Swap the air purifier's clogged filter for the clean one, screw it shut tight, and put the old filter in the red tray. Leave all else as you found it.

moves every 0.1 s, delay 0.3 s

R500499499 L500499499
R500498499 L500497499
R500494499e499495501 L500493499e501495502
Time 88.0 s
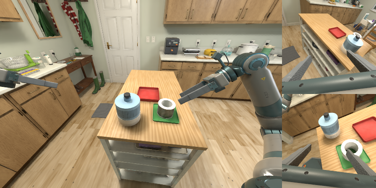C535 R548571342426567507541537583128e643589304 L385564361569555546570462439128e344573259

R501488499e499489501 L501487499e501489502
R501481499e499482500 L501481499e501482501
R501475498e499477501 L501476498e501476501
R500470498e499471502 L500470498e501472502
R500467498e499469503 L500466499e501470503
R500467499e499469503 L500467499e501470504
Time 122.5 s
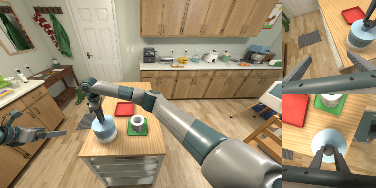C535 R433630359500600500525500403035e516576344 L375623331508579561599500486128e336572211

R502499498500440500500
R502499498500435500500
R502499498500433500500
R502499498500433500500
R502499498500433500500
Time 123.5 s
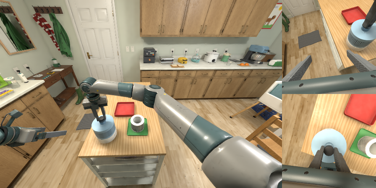C535 R433630359500600500589500545035e517569346 L375623331508579561599500486128e337572211

R503499498500433500500
R503499498500433500500e498500499
R503499498500433500500
R503499498500433500500
R503499498500433500500
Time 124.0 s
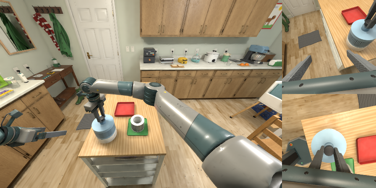C535 R433630359500600500509500600034e517566346 L375623331509579561599500486128e337572211

R503499498500433500500
R503499499500433500500
R503499499500433500500
R503499499500433500500
R502498499500433500500
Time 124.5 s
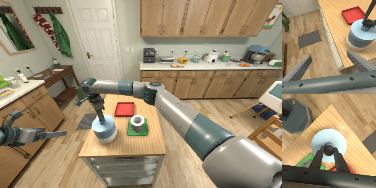C535 R433630359500600500414500551034e518565346 L375623331509579561599500486128e337572211

R502498499500433500500
R502498499500433500500
R502497499500435500500
R502497499500444500500
R502497499500456500500
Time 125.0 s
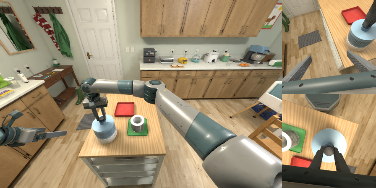C535 R433630359500600500407500462034e517563347 L375623331508579561599500486128e336572211

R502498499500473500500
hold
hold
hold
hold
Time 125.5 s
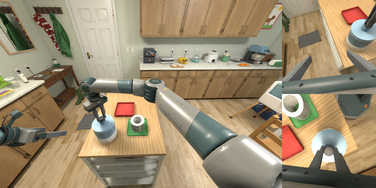C535 R433630359500600500445500416035e517562347 L375623331508579561599500486128e336572211

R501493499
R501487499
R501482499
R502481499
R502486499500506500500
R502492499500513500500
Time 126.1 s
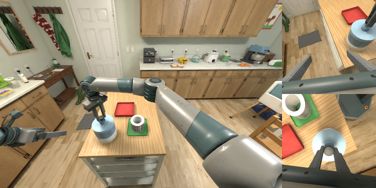C535 R433627359500600500446500416035e517560347 L375623331508579561599500486128e336572211

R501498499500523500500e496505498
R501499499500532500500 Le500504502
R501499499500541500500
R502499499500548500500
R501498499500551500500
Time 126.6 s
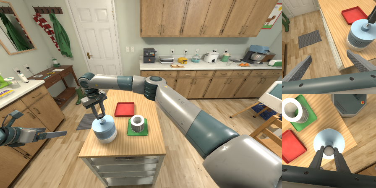C535 R433624359500600500427500432035e517560347 L375624331508579561599500486128e336572211

R502499499500553500500
R501499499500553500500
R501499499500552500500
R501499499500544500500
R503498498500536500500
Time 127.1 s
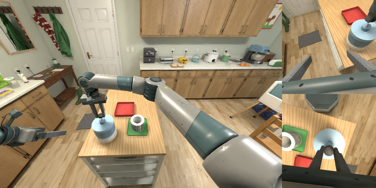C535 R433622359500600499400500502035e517560347 L375622331508579561599500486128e336572212

R513494492501525500500
R524491484501518500500
R539489475500516501500
R548493469499517500500
R551506467499520500500
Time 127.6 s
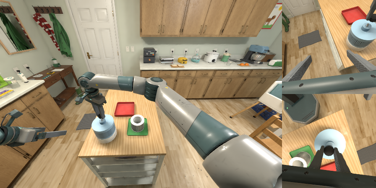C535 R436621356500600501414500552035e521560348 L375623331509579561599500486128e337572211

R547522469499521499500
R538540475499521499500
R528553481499520499500
R522560486499519500500
R520561487499519500500
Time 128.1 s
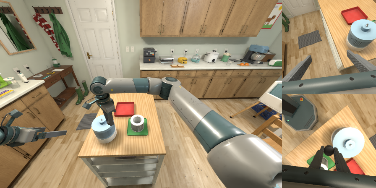C535 R455626344499600501433499575035e539565353 L375622331508579561599500486128e336572212

R520561488500519500500
R519561487500519500500
R518561488500518501500
R516558489500517501500
R512548492
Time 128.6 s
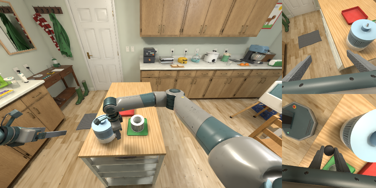C535 R464653338501600500458500591035e547583351 L375623331509579561599500486128e336572211

R507536496500506500500
R502521498
R501509499
hold
hold
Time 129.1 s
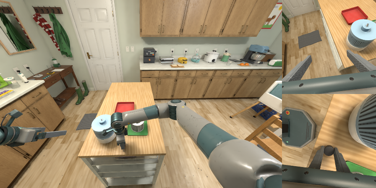C535 R468674336500600499474501596035e551596347 L375622331508579561599500486128e336572211

R501500499500500500535
hold
hold
hold
R501491499
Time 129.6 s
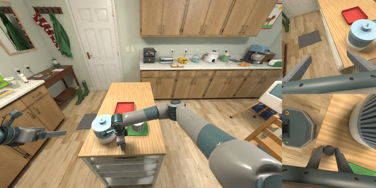C535 R468674335500600500474500597069e551596347 L375623331508579561599500486128e336572212

R501479500
R499466501501503502500
R497460501502508506500
R494458502502514509500
R493460503502517511500
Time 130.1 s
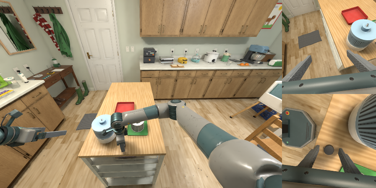C535 R468669336500600500474500597070e552593348 L375623331508579561599500486128e336572212

R492461505503518512500
R490462506503518513500
R488464507503519513500
R485466508503519513500
R482468510503519512500
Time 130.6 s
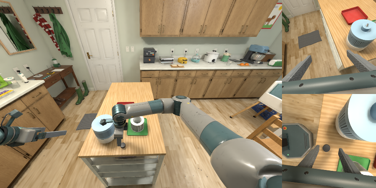C535 R464651338484599506499494600070e558588350 L375622331509579561599500486128e336572212

R479470512503518512500
R477473514503518513500
R475475516503518513500
R473476517503519513500
R471477518503519513500
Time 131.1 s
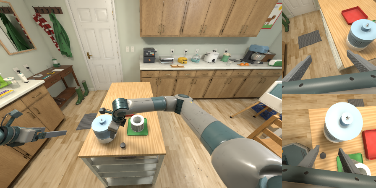C535 R455637343469594517529492595070e558587351 L375623331508579561599500486128e336572212

R471478518503519513500e481500499
R472478518503518512500e480502498
R476479517503516511500e481501498
R481483512503513509500
R488489508502509506500
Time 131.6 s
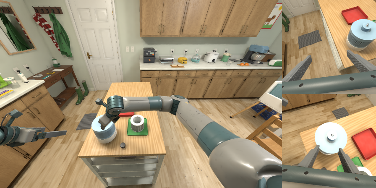C535 R441627352458585533558498581070e550588350 L375623331508579561599500486128e336572212

R495494503
hold
hold
hold
hold
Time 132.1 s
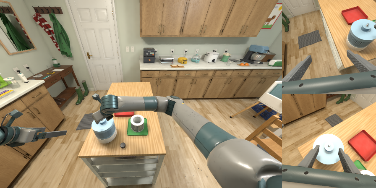C535 R437623355457581538566500575070e546589349 L375623331508579561599500486128e336572212

R497506503
R493514507
R490522510
R488524511
R489522510
R492516507501500501500
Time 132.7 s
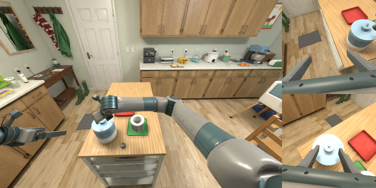C535 R435626356457582538566500575070e545591349 L375623331508579561599500486128e336572212

R496509504
hold
hold
hold
R501499499500500500460
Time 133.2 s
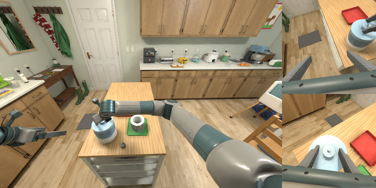C535 R431635360456581539566500575070e543595347 L375623331508579561599500486128e336572212

R501499499500500500460
R501499499500500500460
R502499499500500500460
hold
hold
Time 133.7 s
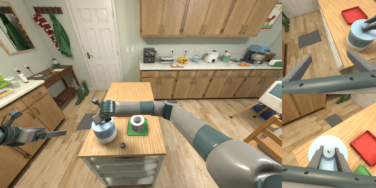C535 R431635360456581539566500575040e543595347 L375623331508579561599500486128e336572212

R501497499
R501489499
R501477499
R501460499
R502448499
R501439499
R503437500
R510439503500501500500
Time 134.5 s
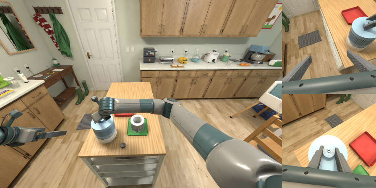C535 R431626360456581539566500575040e542588349 L375623331508579561599500486128e336572211

R521445509500503500500
R537462517500506500500
R549479524500508501500e537488506
R557492529500510501500e548495505
R559497530500510500500e547500502
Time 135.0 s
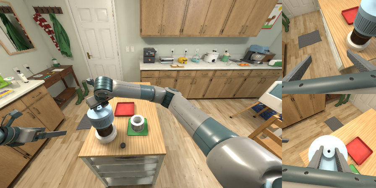C535 R435601362457581539568500573040e543574353 L375623331509579561599500486128e337572212

R558499530500510500500e548500500
R558499529500510499500e547501498
R558501529501510500500
R559501529500510500500 L503499499
R559504529500510500500 L512500503500499500500
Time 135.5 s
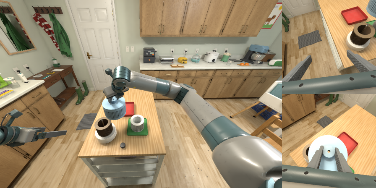C535 R459597375463581545578501563040e565572353 L375622331508579561599500486128e336572211

R559507529500510500500 L525502507500498500500
R557513528500511500500 L539505512499496500500
R556518528500511500500 L548507515499495500500
R554522527501511500500 L554507517499495500500
R553527526501511499500 L556508517500495500500
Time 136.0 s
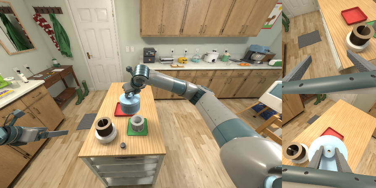C535 R484600388470581550586500550040e586575350 L380623333508579561599500488128e337577217

R550532524500511499500 L557508518500494501500
R548536522500511500500 L557510517500494501500e531540564
R545540521500510500500 L557510518500494500500
R542543520501510500500 L556510517499495500500
R539544518500510500500e519516485 L555511517499495500500
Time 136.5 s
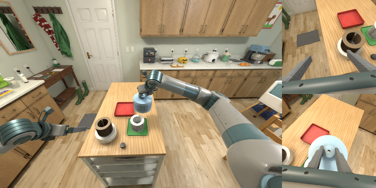C535 R507612400480581555594500535040e601581343 L403627340503580561600500496128e346597243

R536542516500509500500 L552511515499495500500
R530535513500507500500 L543509512500496500500
R522526509500506500500 L532505508500497500500
R512513504 L517502504
L507501501
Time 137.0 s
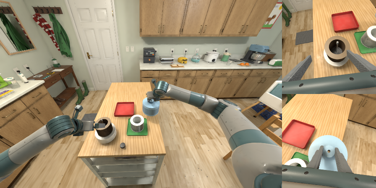C535 R524631409488581557598500521040e610588335 L427633348498580560600500504128e363610267

R500499499
hold
hold
hold
hold
